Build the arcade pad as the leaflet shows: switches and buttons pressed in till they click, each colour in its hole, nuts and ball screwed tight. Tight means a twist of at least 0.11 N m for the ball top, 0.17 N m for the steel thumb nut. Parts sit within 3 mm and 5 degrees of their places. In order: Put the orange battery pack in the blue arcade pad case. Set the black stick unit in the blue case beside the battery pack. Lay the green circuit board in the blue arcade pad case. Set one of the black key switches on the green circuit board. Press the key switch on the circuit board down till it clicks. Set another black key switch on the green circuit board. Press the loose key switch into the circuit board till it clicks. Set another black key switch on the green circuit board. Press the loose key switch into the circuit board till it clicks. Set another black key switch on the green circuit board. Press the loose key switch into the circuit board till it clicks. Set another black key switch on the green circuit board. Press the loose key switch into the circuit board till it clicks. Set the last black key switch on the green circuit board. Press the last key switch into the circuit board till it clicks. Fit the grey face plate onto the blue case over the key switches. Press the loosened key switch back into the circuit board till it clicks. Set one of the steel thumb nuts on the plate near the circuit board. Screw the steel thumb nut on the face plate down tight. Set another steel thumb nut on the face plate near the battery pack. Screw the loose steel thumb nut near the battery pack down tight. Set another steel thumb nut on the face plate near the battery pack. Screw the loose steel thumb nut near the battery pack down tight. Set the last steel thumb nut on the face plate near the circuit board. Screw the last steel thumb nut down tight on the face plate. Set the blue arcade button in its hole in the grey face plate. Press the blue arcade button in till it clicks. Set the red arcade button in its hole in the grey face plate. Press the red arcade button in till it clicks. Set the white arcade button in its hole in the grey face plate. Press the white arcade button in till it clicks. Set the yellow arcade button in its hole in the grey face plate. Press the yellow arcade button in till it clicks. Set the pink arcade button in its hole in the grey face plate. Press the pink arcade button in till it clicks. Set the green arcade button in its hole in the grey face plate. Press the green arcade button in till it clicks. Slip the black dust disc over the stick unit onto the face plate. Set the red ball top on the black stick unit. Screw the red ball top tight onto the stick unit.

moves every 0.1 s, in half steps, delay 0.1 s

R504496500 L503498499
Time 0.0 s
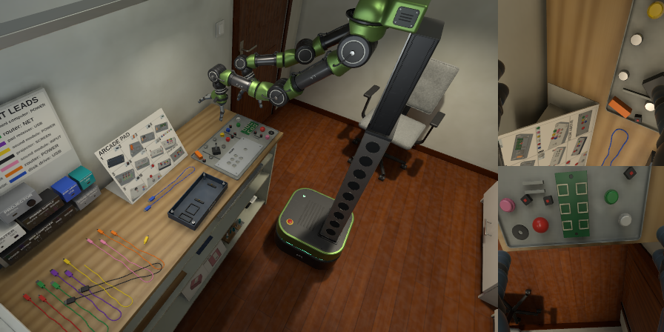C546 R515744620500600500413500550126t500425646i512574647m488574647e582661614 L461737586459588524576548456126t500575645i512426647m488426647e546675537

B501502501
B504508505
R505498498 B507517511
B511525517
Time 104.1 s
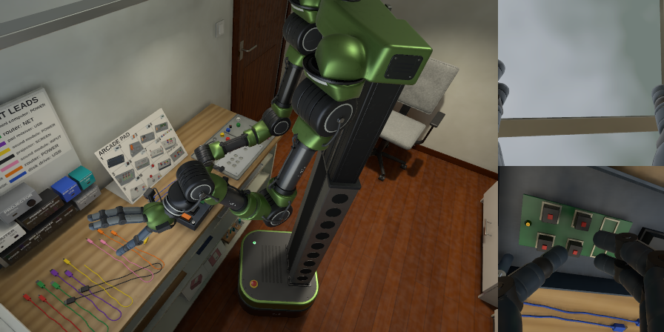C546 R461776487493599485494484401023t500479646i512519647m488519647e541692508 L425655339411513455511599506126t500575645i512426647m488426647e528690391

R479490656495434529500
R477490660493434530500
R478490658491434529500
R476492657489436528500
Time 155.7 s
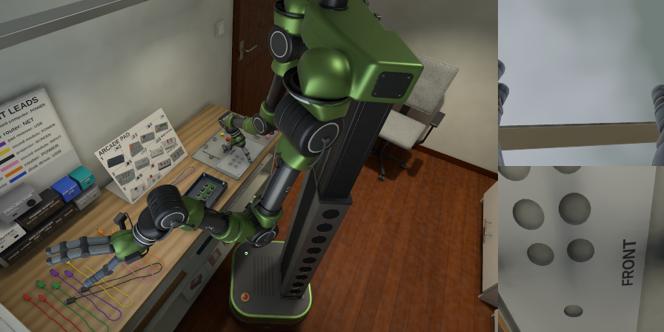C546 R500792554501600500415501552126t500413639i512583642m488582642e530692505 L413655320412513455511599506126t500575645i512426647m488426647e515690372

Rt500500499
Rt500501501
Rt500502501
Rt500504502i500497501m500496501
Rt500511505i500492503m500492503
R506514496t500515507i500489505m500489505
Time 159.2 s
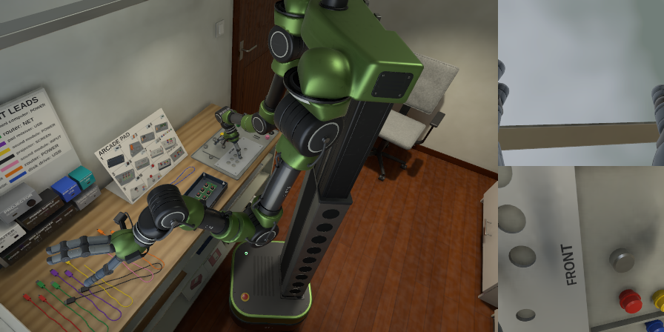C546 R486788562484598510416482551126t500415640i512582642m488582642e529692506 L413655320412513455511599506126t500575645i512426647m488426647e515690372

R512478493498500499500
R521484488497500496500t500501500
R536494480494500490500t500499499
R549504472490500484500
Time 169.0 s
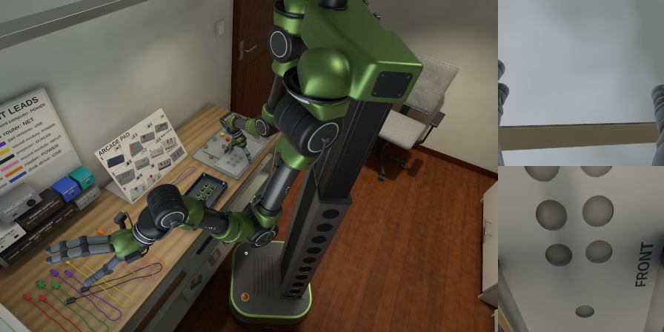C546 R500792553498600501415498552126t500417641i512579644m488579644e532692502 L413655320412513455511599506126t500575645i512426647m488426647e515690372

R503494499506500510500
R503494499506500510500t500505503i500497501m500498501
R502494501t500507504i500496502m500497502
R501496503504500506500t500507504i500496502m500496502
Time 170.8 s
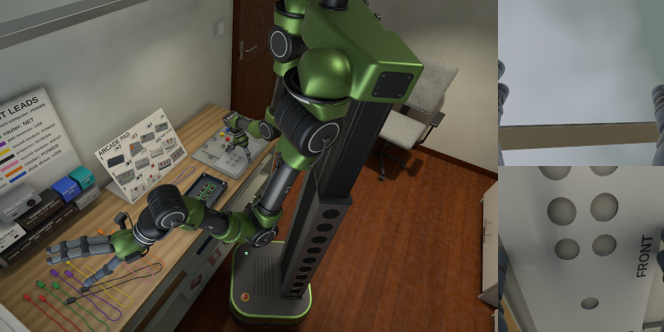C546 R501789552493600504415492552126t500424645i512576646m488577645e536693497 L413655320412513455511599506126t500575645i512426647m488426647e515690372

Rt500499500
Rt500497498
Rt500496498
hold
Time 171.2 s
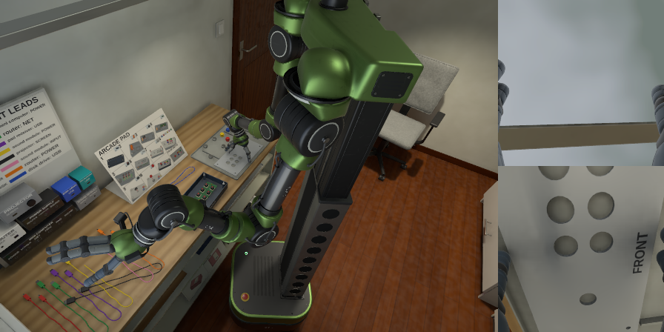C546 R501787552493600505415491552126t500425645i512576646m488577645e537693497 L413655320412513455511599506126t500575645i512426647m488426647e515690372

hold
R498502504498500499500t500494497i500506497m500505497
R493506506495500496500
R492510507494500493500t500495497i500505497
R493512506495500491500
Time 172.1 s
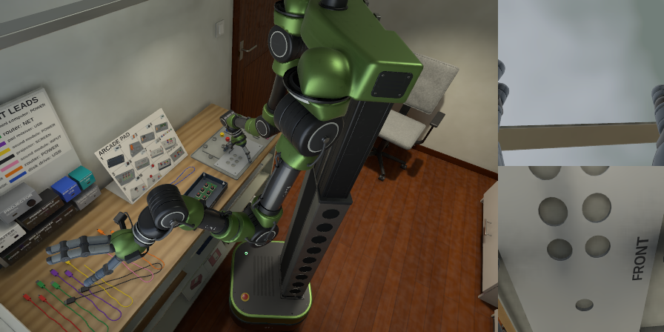C546 R500790553498600501414498552126t500417641i512582642m488582642e532692502 L413655320412513455511599506126t500575645i512426647m488426647e515690372

R502512501
R500512500498500499500
R501512498
R501512498t500501501
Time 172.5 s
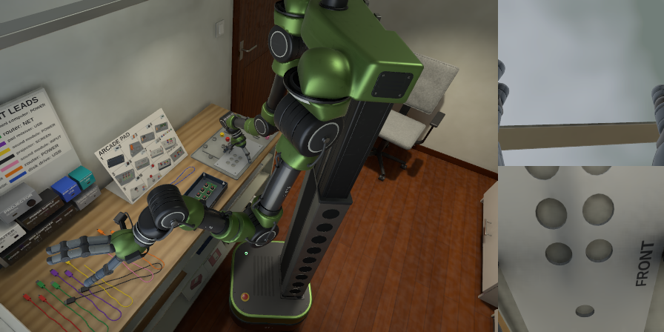C546 R500792554499600501415498552126t500416640i512582642m488582642e531692504 L413655320412513455511599506126t500575645i512426647m488426647e515690372

R503512499500500500500
Rt500502501
hold
Rt500503501i500499500
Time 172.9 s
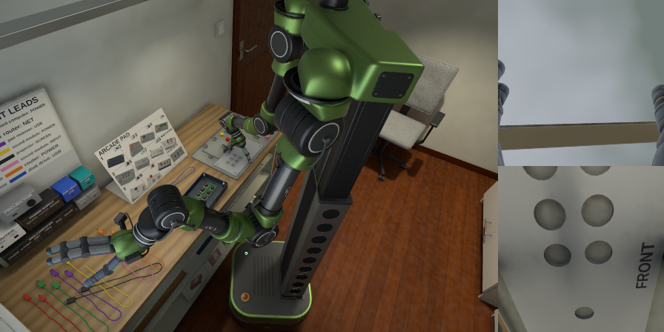C546 R500792554500600500415499552126t500415640i512583642m488582642e530692505 L413655320412513455511599506126t500575645i512426647m488426647e515690372

hold
Rt500503502
Rt500502501
Ri500498501m500499501
Rt500504502i500496502m500497502
Rt500507504i500493504m500494504
Ri500494504m500493504
Ri500494504m500492504
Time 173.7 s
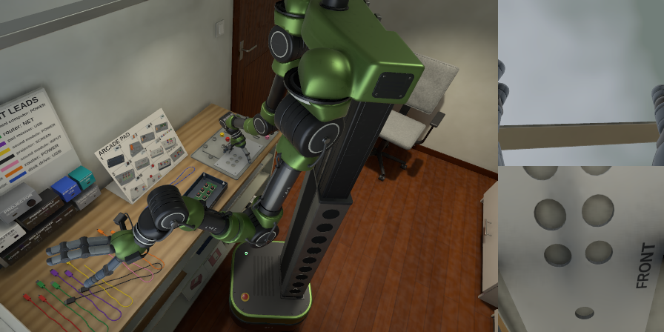C546 R500792554499600501415499552126t500416640i512582642m488582643e530692505 L413655319412513455511599506126t500575645i512426647m488426647e515690372

Rt500508505i500492504
Rt500510506i500491505m500491505
Rt500513507i500490505m500490505
Rt500515507i500488505m500489505
R503510499t500516507i500487505m500488505
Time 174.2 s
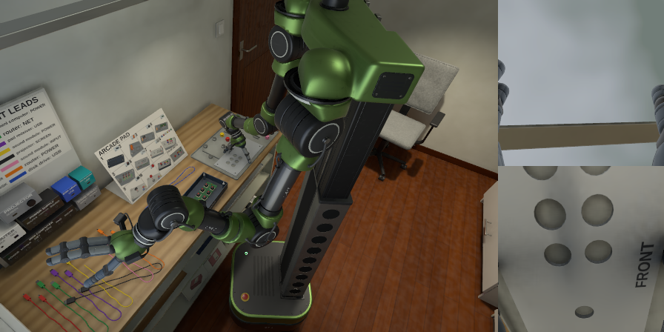C546 R500792554499600501415499552126t500416641i512581644m488581644e530692504 L413655319412513455511599506126t500575645i512426647m488426647e515690372

R503508499t500518508i500486506m500487506
R503506499501500503500t500519508i500485506m500485506
R503504499t500520508i500484506m500484506
R502504501t500522509i500483506m500483506
Rt500523509i500483506m500483506
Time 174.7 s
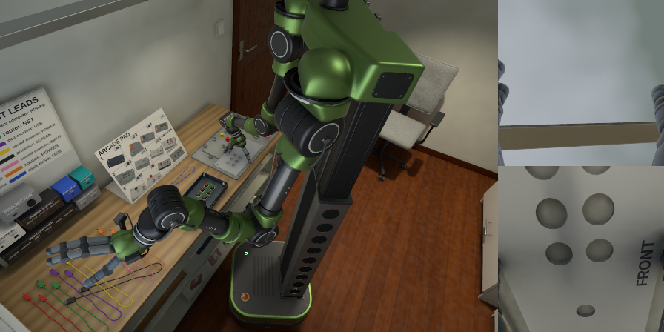C546 R500792554499600501415498552126t500417642i512579645m488579645e531692504 L413655320412513455511599506126t500575645i512426647m488426647e515690372

Rt500525509i500482506m500482505
Rt500526509i500481506
Rt500528510i500480507m500481506
Rt500529510i500479507m500480507
Rt500530510i500478507m500479507
R500504500t500531510i500477507m500477507
Rt500533510i500476507m500476507
Rt500534510i500475507m500475507
R503502499t500535510i500474507
R503500499502500505500t500537510m500474508
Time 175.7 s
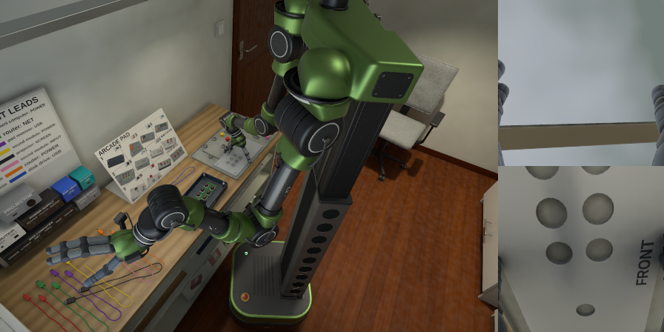C546 R500792554499600501415499552126t500419643i512578645m488578645e531692504 L413655320412513455511599506126t500575645i512426647m488426647e515690372

R505498498503500508500t500538510i500473508m500473508
R504500497506500510500t500538510i500473508
R502506501506500510500m500480505
R496510503506500510500i500489502m500489502
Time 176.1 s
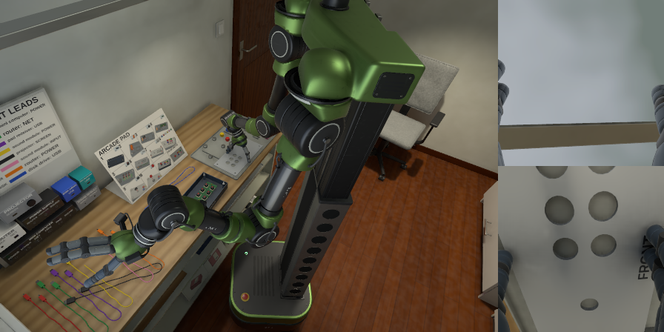C546 R501789553497600501415497552116t500429647i512563650m488563650e533692501 L413655319412513455511599506126t500575645i512426647m488426647e515690372

R497510505506500512500t500522504i500496501m500497501
R495510506507500512500t500517503i500499500
R495510506507500512500t500513503i500509498m500511498
Rt500508502i500515496m500516496
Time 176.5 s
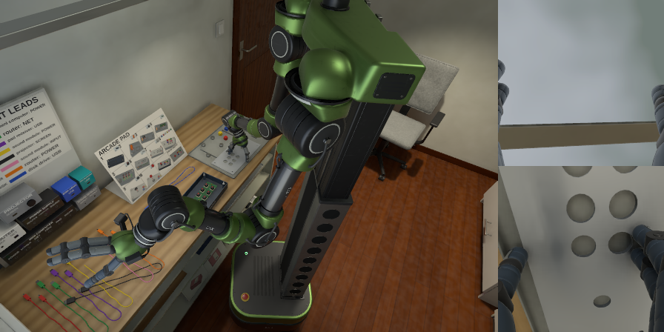C546 R501789553495600503415494552097t500441650i512555652m488555652e535693499 L413655319412513455511599506126t500575645i512426647m488426647e515690372

R498510504t500505501i500517495m500516495
Rt500503501i500512496m500511496
Rt500501500
Rt500498500i500503499
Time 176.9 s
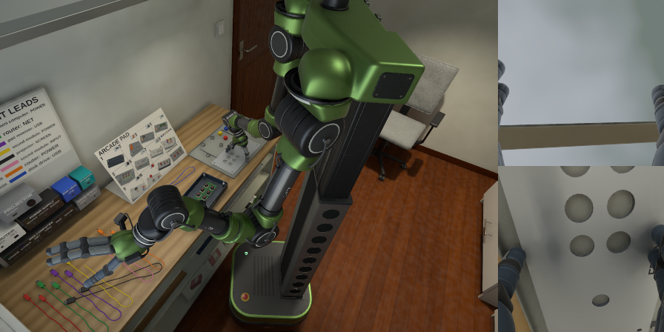C546 R500789553493600504415492552116t500438650i512571648m488571648e535693498 L413655319412513455511599506126t500575645i512426647m488426647e515690372

Rt500496499
Rt500495499
R504508500t500495498
R505504498t500494498
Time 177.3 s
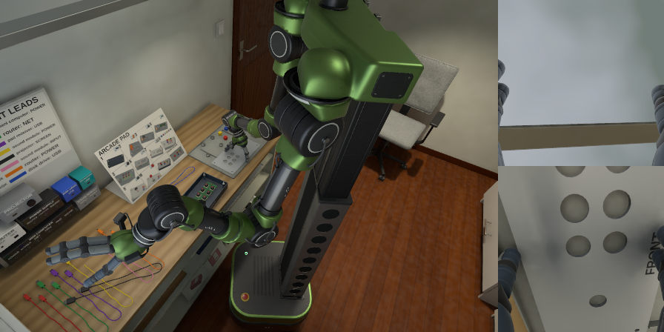C546 R500789553493600505415491552123t500433649i512574647m488573647e535693499 L413655320412513455511599506126t500575645i512426647m488426647e515690372

R505502498t500494497
R506500496t500493497
Rt500492497
R509498495t500492497
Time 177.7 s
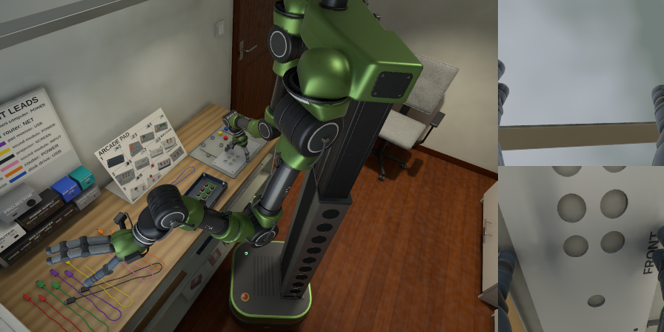C546 R500789554492600505415490552126t500430647i512574647m488573647e536693498 L413655320412513455511599506126t500575645i512426647m488426647e515690372

R510498494t500493497
R511498492t500494498
R510500494t500495498
R510500494
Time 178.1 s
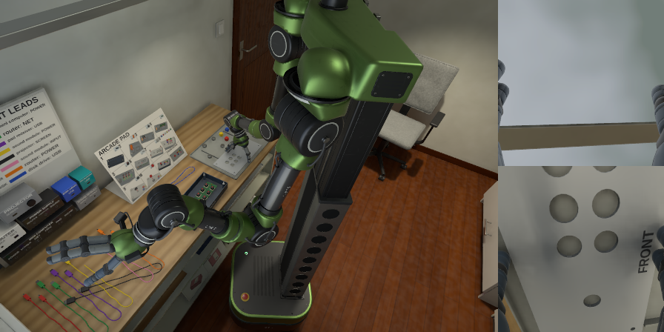C546 R501789553491599506415489552126t500424645i512574647m488573647e537693496 L413654320412513455511599506126t500575645i512426647m488426647e515690372

hold
Rt500498499
Rt500498499
Rt500499499
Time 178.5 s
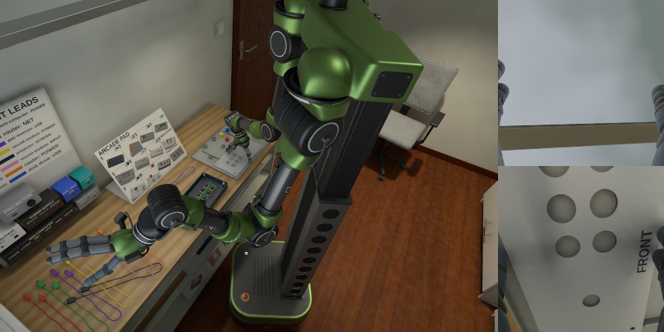C546 R502789552491599506415489551126t500423645i512574647m488573647e537693496 L413654320412513455511599506126t500575645i512426647m488426647e515690372

hold
hold
R502484501t500499499
R496470503
R479466512495500496500
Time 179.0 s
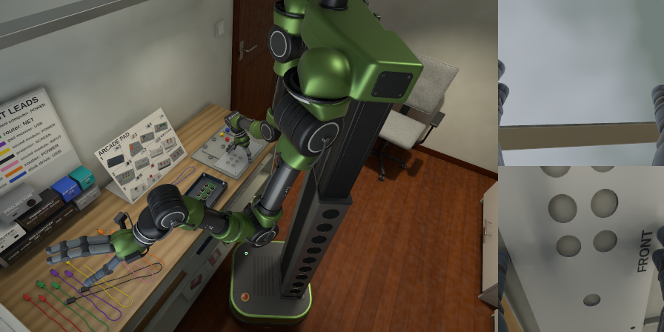C546 R502788552491599506415489552126t500424645i512574647m488573647e538693495 L413655320412513455511599506126t500575645i512426647m488426647e515690372

R460474523494500490500t500501501
R449486529491500487500
R451494528491500487500
R466498519494500490500
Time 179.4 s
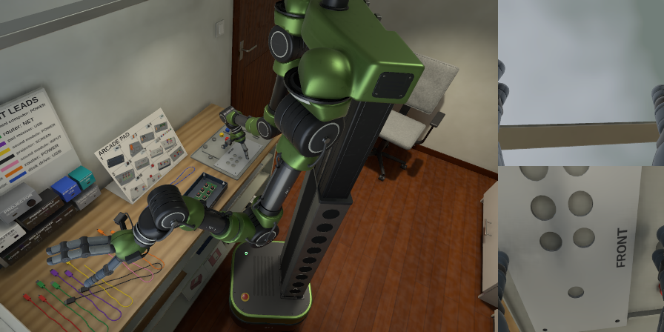C546 R496784555495600503415495552126t500424645i512574647m488573647e534693500 L413655320412513455511599506126t500575645i512426647m488426647e515690372

hold
hold
R501498498
hold
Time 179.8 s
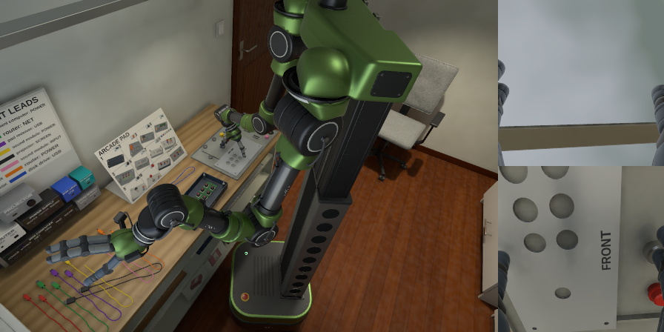C546 R493784557499600501415499552126t500424645i512574647m488573647e529692506 L413654320412513455511599506126t500575645i512426647m488426647e515690372

hold
hold
hold
R499500502
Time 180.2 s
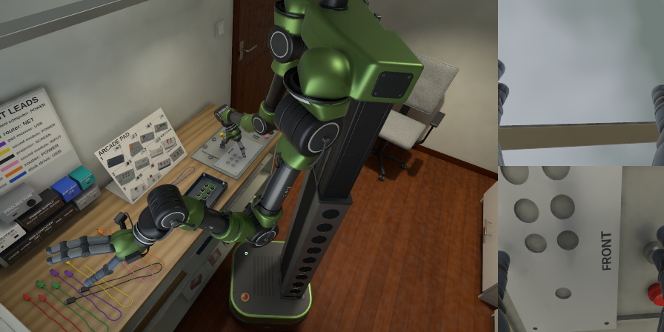C546 R493784557499600501415499552126t500424645i512574647m488573647e529692506 L413655320412513455511599506126t500575645i512426647m488426647e515690372

hold
hold
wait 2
Rt500491496i500507497m500507497
Rt500480489i500518491m500518491
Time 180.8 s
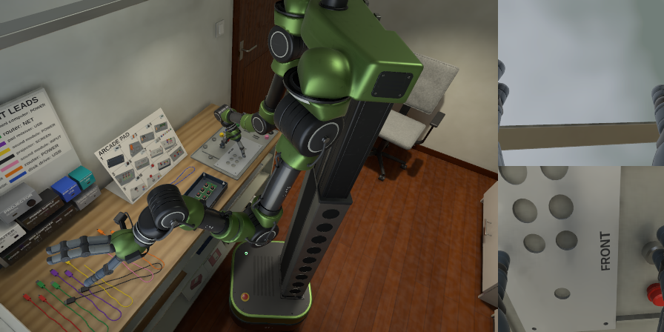C546 R493784557499600501415499552126t500424645i512574647m488573647e528692506 L413654320412513455511599506126t500575645i512426647m488426647e515690372

Ri500518490m500518490
R503500499i500514491m500514491
Ri500507495
hold
